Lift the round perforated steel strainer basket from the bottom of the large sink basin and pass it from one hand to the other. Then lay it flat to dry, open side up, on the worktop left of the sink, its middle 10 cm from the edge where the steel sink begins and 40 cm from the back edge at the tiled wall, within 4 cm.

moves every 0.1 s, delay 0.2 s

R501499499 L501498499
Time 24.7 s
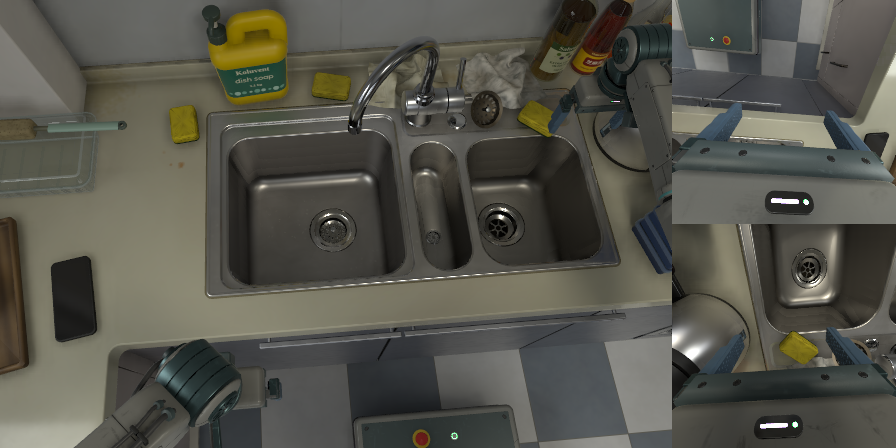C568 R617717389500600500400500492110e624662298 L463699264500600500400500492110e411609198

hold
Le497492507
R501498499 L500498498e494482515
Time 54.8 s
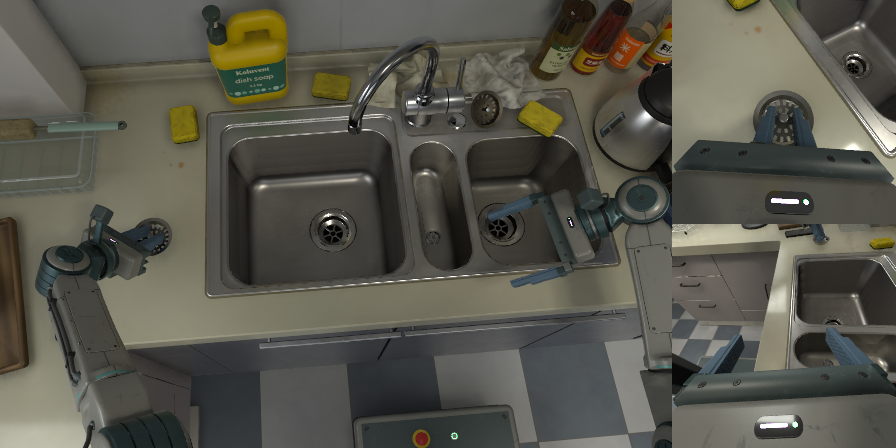C568 R568710324415550482480500598110e622693244 L411739342534574558586500450022e444665243

R501499499 L488464477
L486454474501500500540
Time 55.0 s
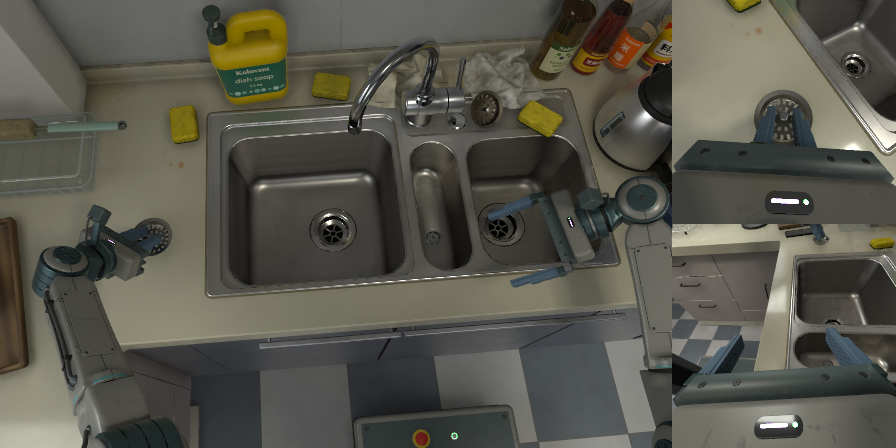C568 R568710324415550482480500598110e622693244 L410737341534574558587500450022e443664242

L487450474501500500540
L489453477500501500540
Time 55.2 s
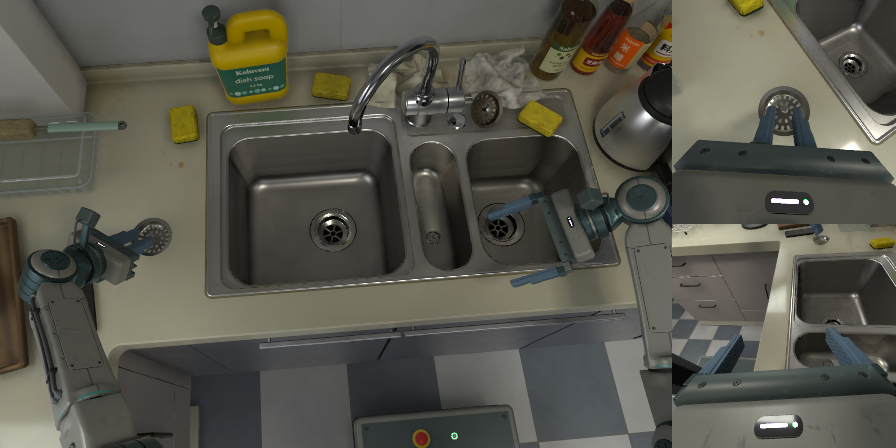C568 R568710324415550482479500598110e622693244 L408732337533575558587500450022e440663236

L493461483500501500540
L496472489500501500540
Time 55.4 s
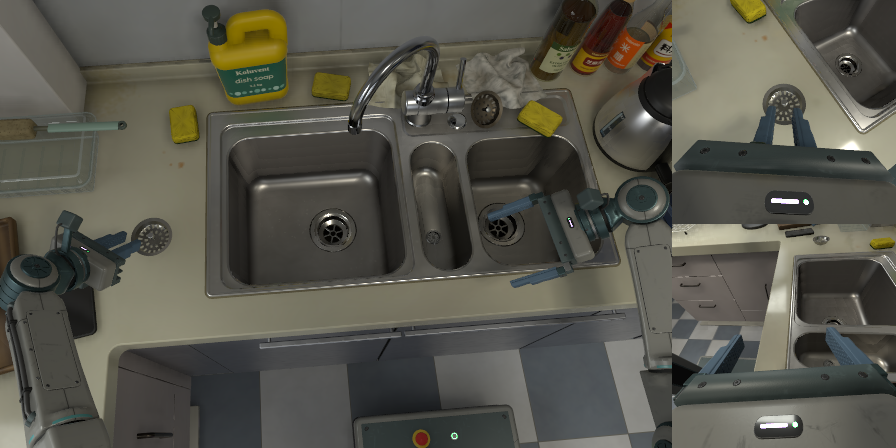C568 R568710324415550482480500598110e623693244 L405724333533574558587501450023e435660228

L499484494500500499540
L500492497500500499540
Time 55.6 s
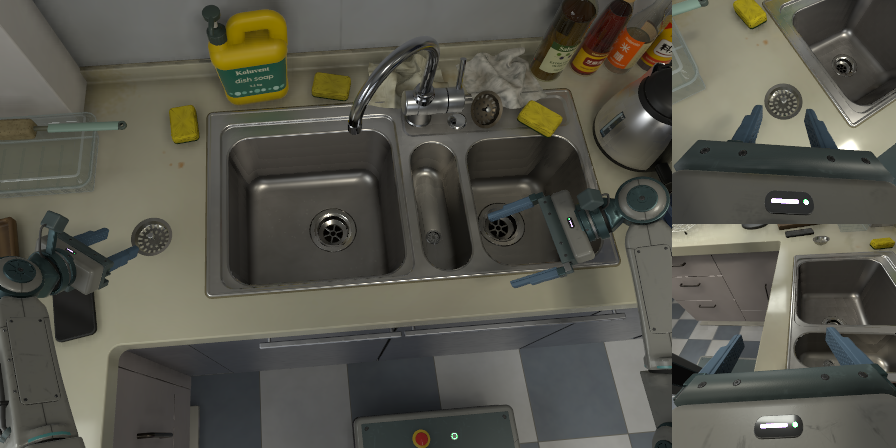C568 R568710323415550482480500598110e623692244 L404718330533575558586501450062e431656223

L501496498500500500540
L501498498500500500529
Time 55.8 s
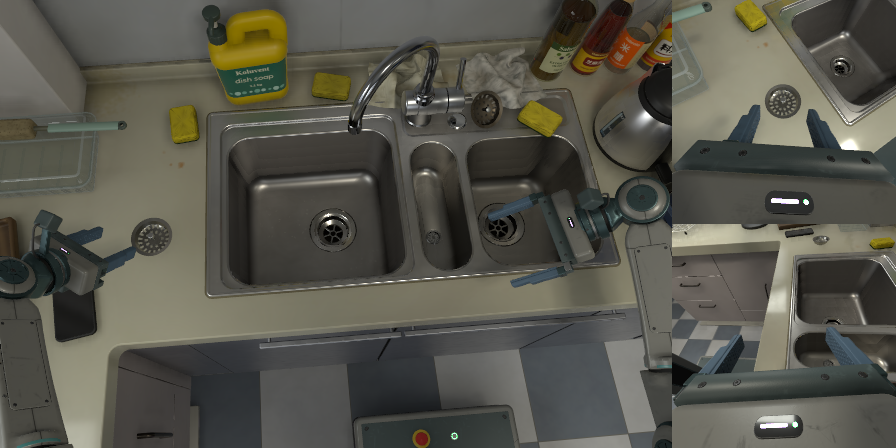C568 R568710324415550482480500598110e623692244 L404715329534574558586500450070e429654221

hold
hold
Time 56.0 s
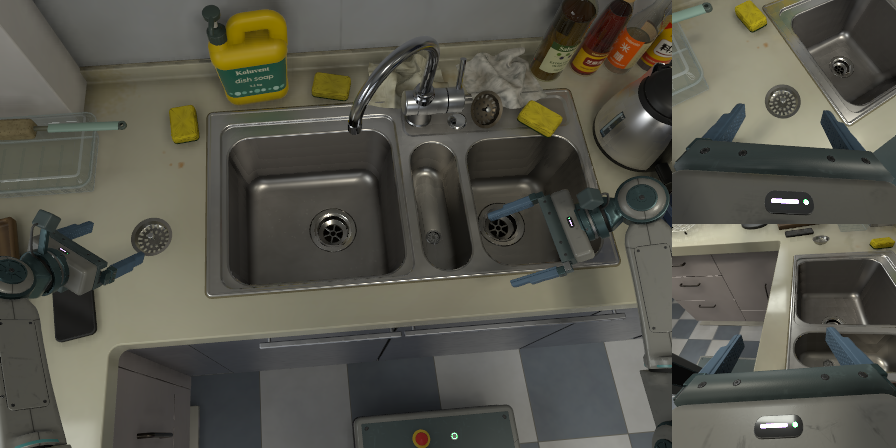C568 R568710324415550482480500598110e623692244 L404715329534574558586500450109e429653221

hold
hold
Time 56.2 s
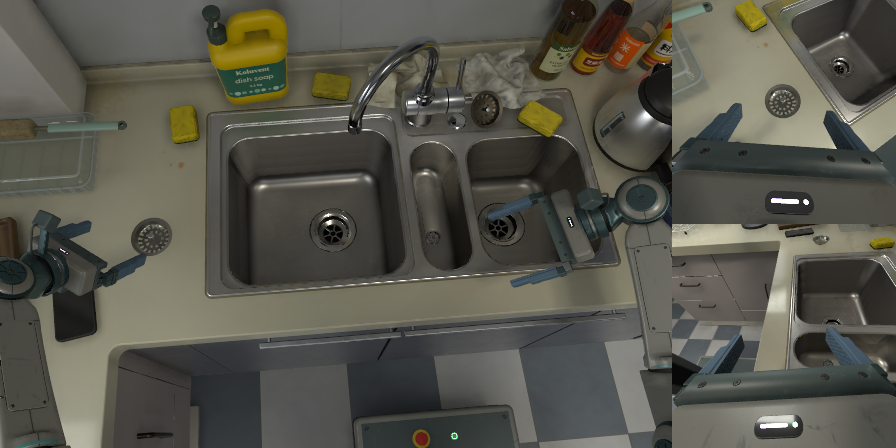C568 R568710324415550482480500598110e623692244 L403715329534574558586500450109e429653220

hold
hold
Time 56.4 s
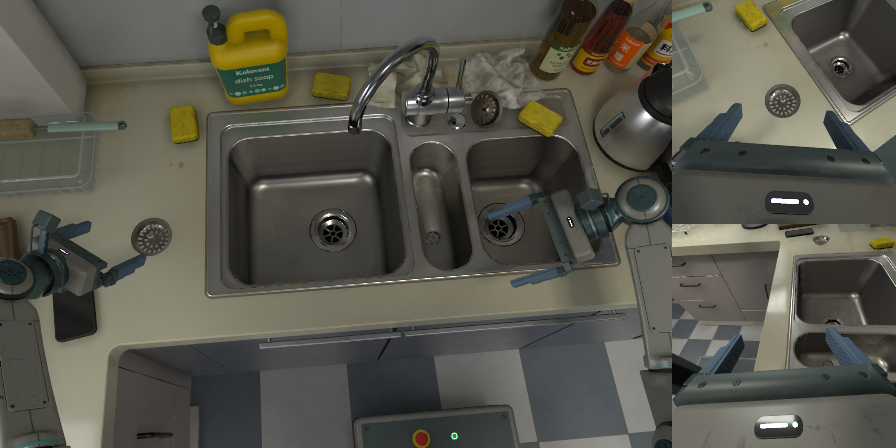C568 R568710324415550482480500598110e623692244 L403715329534574558586500450109e429653220

hold
hold
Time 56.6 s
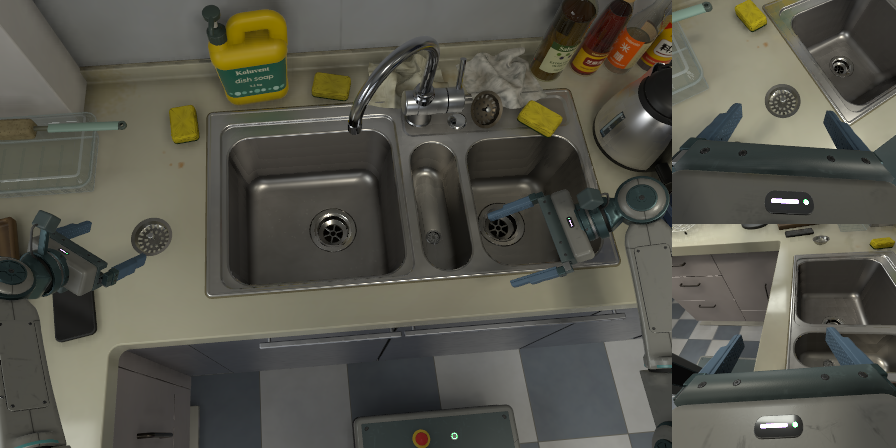C568 R568710324415550482480500598110e623692244 L403715329534574558586500450109e429653220

hold
hold
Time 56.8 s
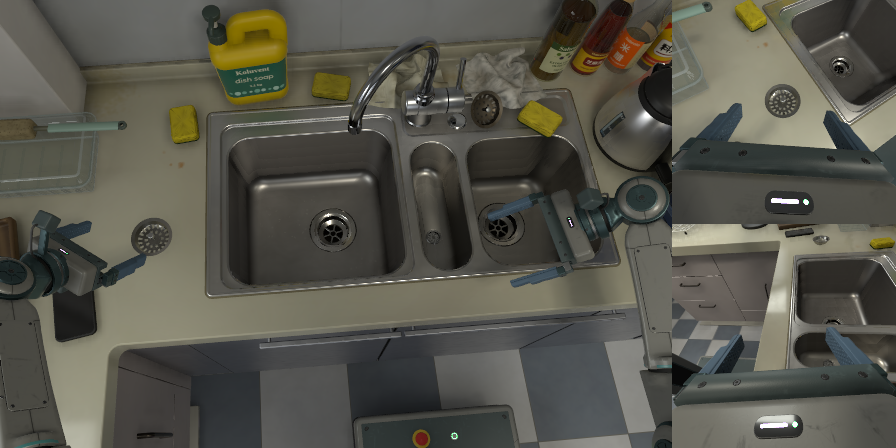C568 R568710324415550482480500598110e623692244 L403715329534574558586500450109e429653220

done
